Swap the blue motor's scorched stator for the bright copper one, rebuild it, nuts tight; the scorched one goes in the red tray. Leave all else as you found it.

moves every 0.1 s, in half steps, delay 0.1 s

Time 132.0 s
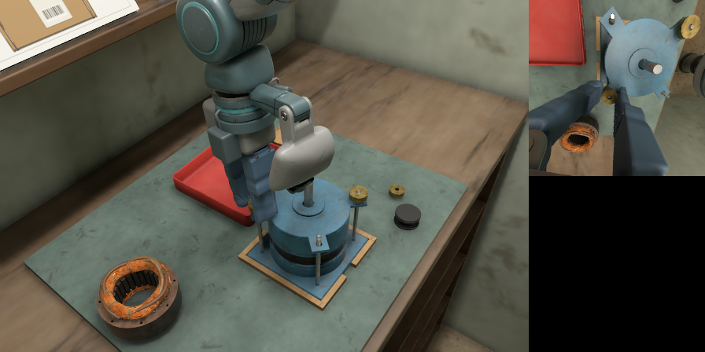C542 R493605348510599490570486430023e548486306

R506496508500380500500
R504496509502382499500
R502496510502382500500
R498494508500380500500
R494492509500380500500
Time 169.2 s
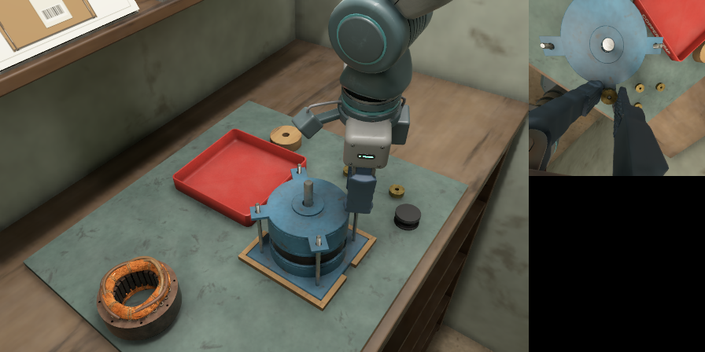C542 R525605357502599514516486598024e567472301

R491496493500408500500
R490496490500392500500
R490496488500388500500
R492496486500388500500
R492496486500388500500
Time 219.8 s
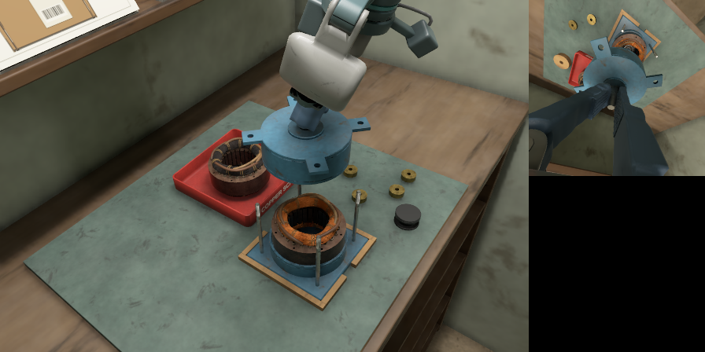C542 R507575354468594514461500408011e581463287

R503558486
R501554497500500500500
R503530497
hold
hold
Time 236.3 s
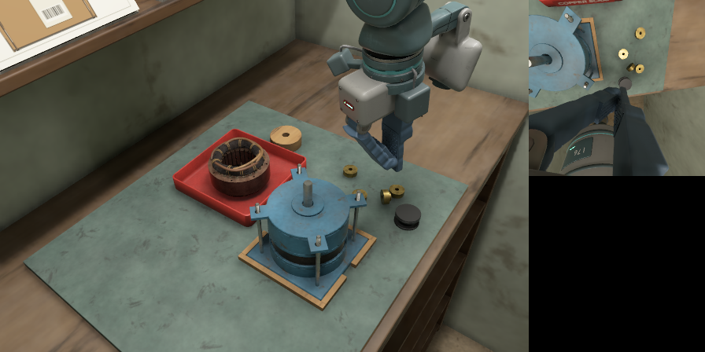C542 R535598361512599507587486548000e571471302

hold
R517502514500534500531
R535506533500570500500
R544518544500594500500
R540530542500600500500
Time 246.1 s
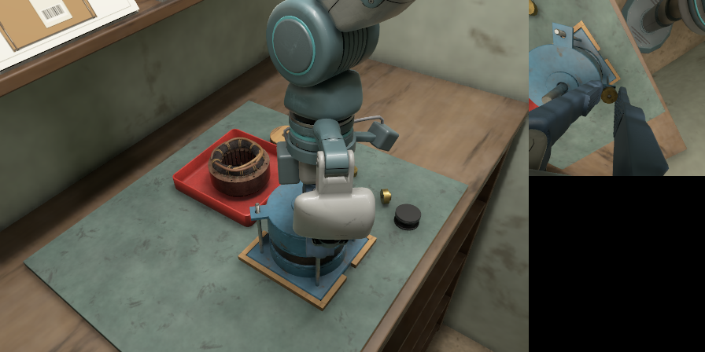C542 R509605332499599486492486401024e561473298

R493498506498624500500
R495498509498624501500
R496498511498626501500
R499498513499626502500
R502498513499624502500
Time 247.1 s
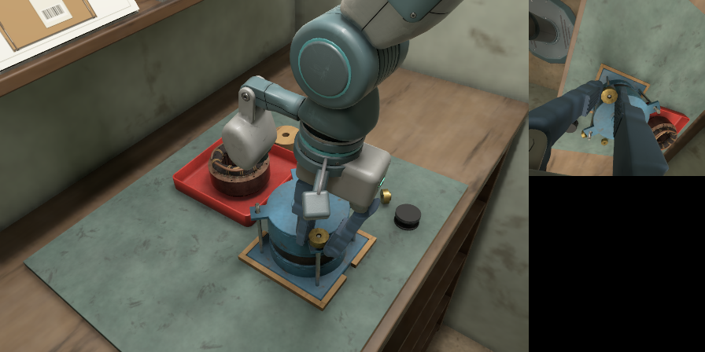C542 R507605337490599508420487559023e564470293

R513498505500612503500
R513498502500614503500
R515498501501620503500
R515498499502604500500
R508498498502562500500
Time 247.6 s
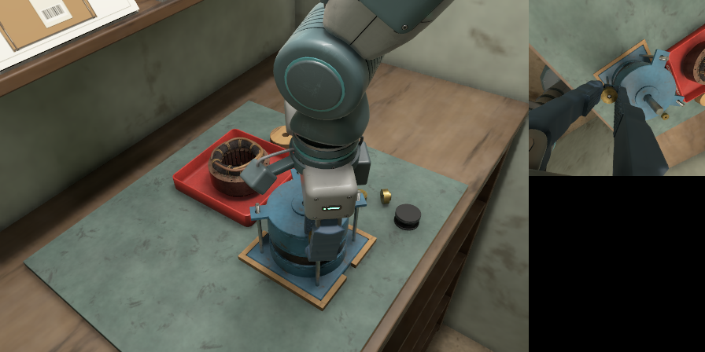C542 R510605339501599513507487599024e562471293

hold
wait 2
R502498500502500500510
R502498500502500500507
hold
hold
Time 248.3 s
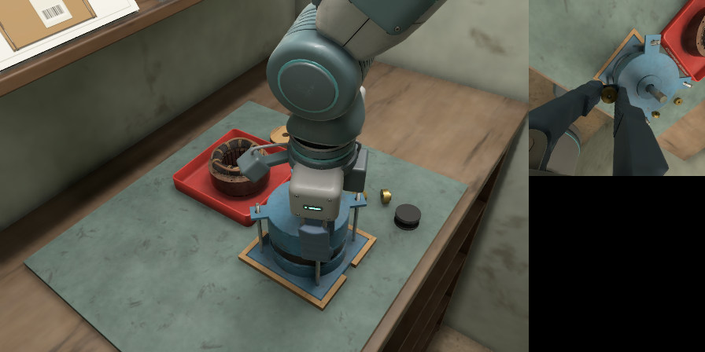C542 R511605339503599513523486596024e561471293

hold
hold
R500496498500488500500
R496496501500460500500
R492496502500428500500
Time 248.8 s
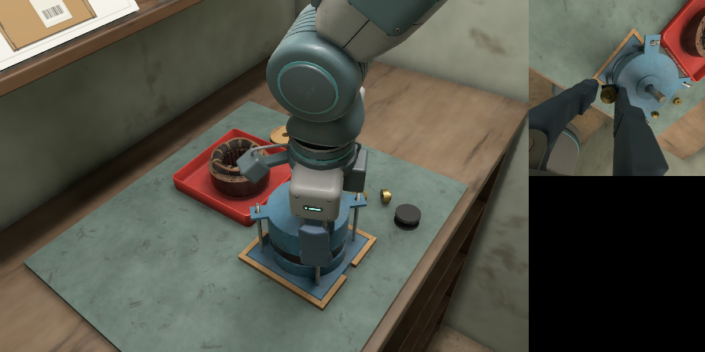C542 R511605339503599514521486597031e561471293

R490496499500404500500
R488496494500390500500
R489498492502386500500
R489498489502388501500
R492498487500388500500
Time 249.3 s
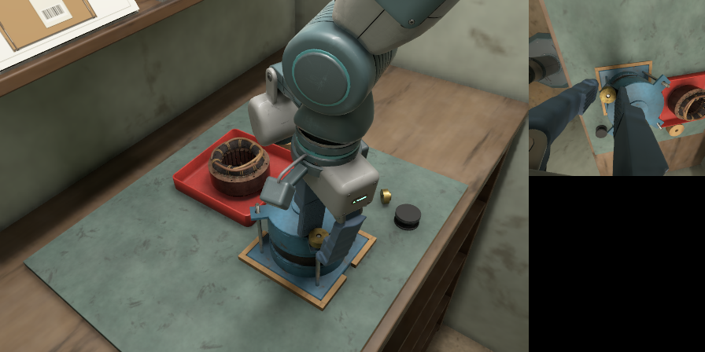C542 R508605339492599512444486582031e563470293

R494496486500388500500
R497498485500386500500
R499498483502384499500
R503498483502380500500
R506498482500378500500
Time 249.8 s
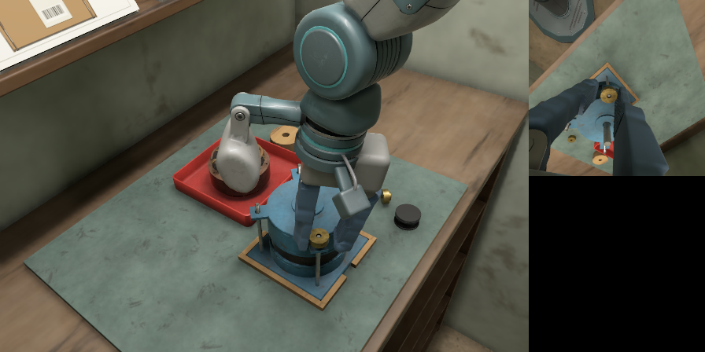C542 R506605335486599500401486498031e564471295

R510498484500378500500
R512498484501378498500
R514498488501376498500
R518498490500376497500
R518498495499376498500
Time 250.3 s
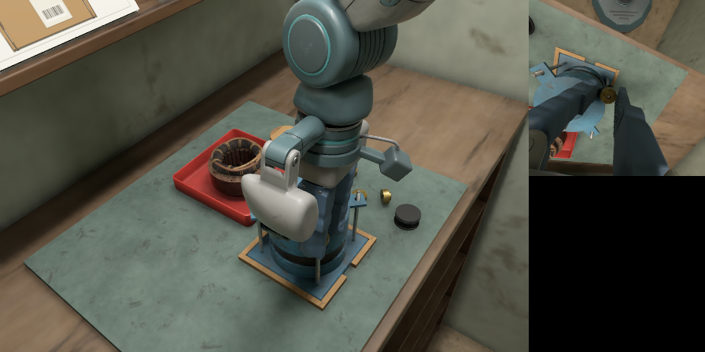C542 R508605332493599488454487412031e562472297

R518498497499378498500
R516498501500378500500
R516498503502378500500
R515498506503378499500
R513498509501378498500
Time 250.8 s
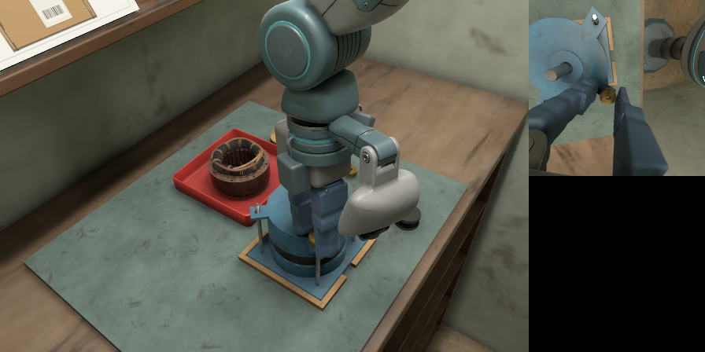C542 R512605332507599488556486418031e559474298

R508498512501376499500
R506498513502376499500
R503496514502378499500
R499496514502378500500
R495496511502378500500
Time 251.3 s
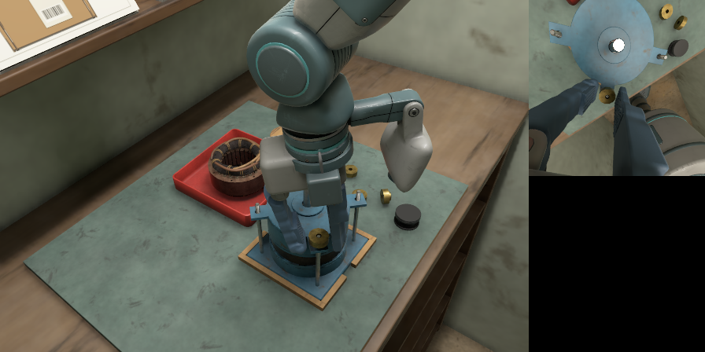C542 R514605336514599501598486511031e559473295

R490498509503380499500
R492498505501412498500
R496498502500458500500
hold
hold
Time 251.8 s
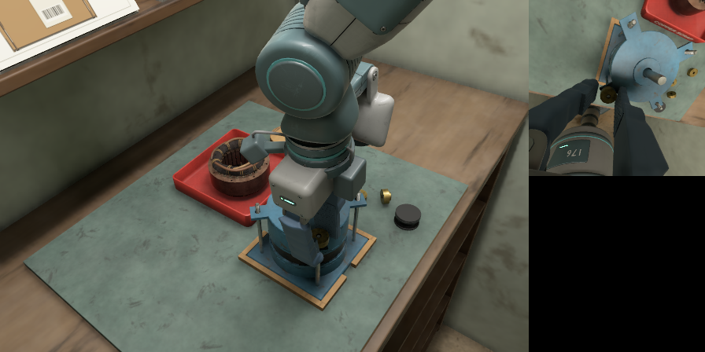C542 R512605338508599511558486580031e560472293

hold
R502498496500502500469
hold
hold
hold
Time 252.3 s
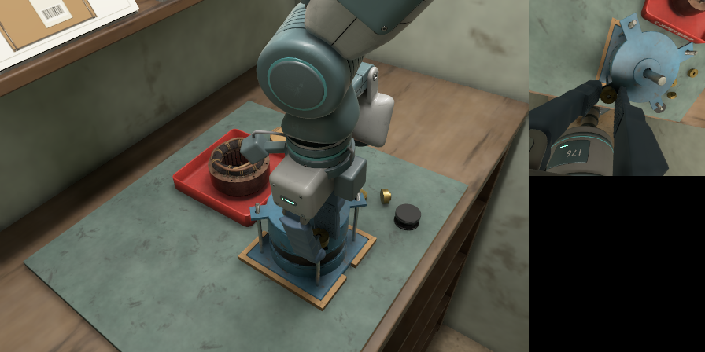C542 R512605338508599511558486580025e560472293

hold
hold
R503498500500506500500
R505498496500526500500
R507498492500556500500
R509498489500590500500
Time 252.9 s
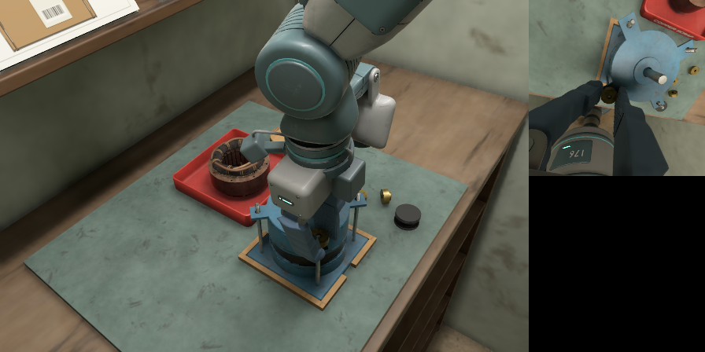C542 R512605338509599510564486576024e559472293

R509498487500612500500
R507498485500622500500
R504498484499624502500
R500498484500624502500
R499498484500624500500
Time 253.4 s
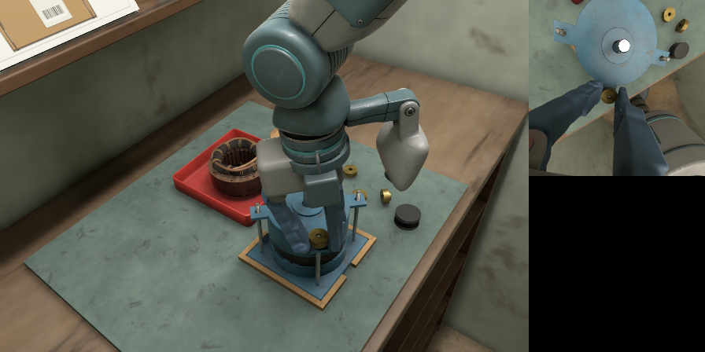C542 R513605335514599499599486493024e558474296

R496498487500624500500
R493498488498624501500
R492498491499624501500
R490498493499626502500
R491498496500626500500
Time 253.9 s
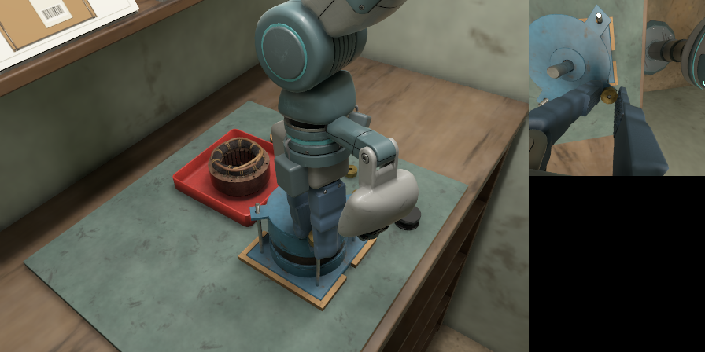C542 R511605332505599488540486409024e559474298

R490498500500624502500
R490498502498624502500
R491498504499624502500
R493498508498624501500
R495498509498624501500
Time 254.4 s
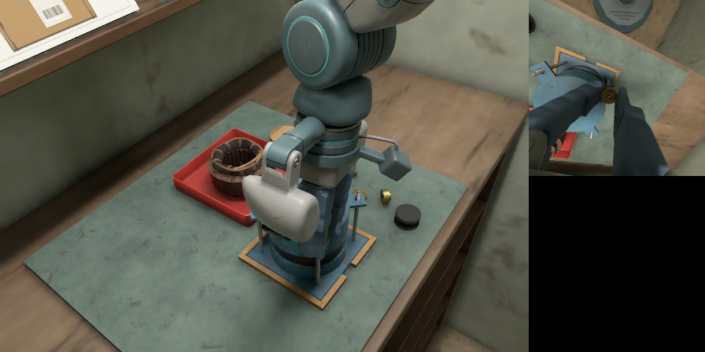C542 R507605333491599490438487423023e563472297

R499498512499622502500
R501498512498620504500
R504496511499616504500
R506496510500614504500
R508496509501612504500
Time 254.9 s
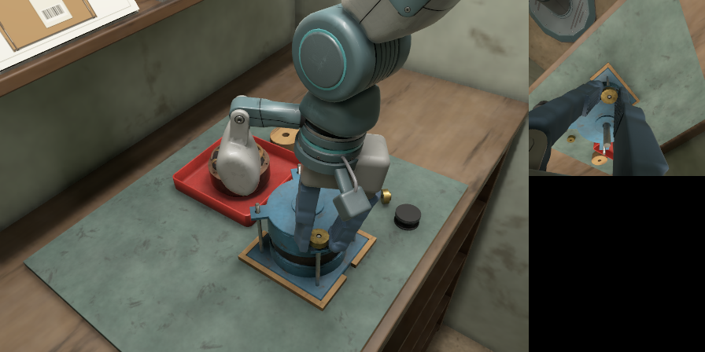C542 R506605336487599502402487517023e564471294

R509496507501610502500
R510498505499610503500
R513498504500610503500
R513498502500614503500
R515498500502618501500
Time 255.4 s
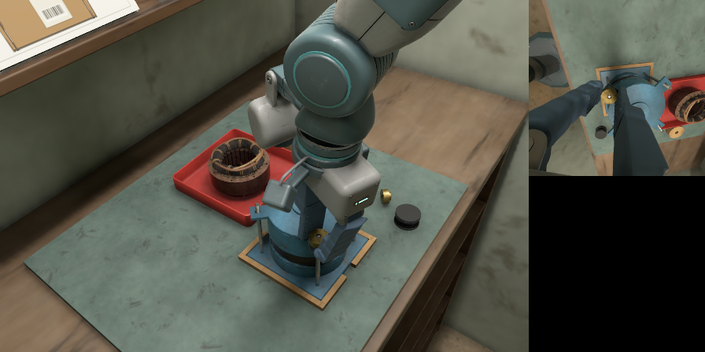C542 R508605338494599512459487590024e563471293

R513498499502600500500
R508498498502556500500
hold
R501498498502502500500
hold
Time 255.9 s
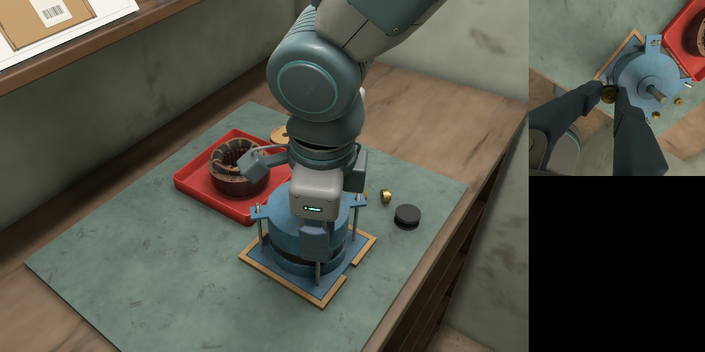C542 R511605339503599513523487596024e561471293

hold
R501498498502500500510
R501498498502500500507
hold
hold
R501496498500496500500
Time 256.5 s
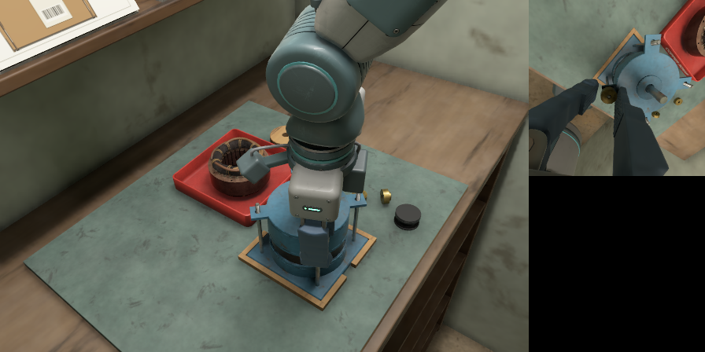C542 R511605339503599514524486596031e561471293

R498496499500472500500
R494496501500442500500
R490496500500412500500
R488496497502394500500
R489496493502386500500
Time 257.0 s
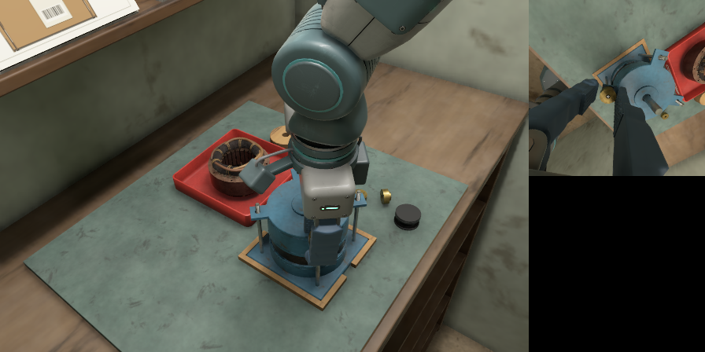C542 R509605339499599514488486598031e562471293

R490496491500386500500
R491498488500388500500
R492498488500388500500
R495498484500386500500
R498496483500384500500
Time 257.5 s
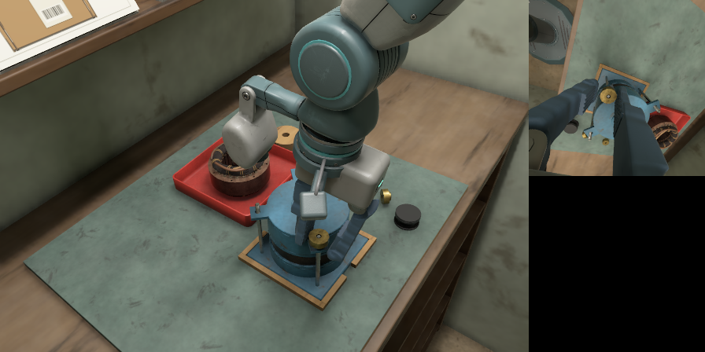C542 R506605337488599506411486544031e564470294

R501498483500382500500
R505498484500380500500
R508500483500378500500
R510498484500378500500
R513498487500376500500
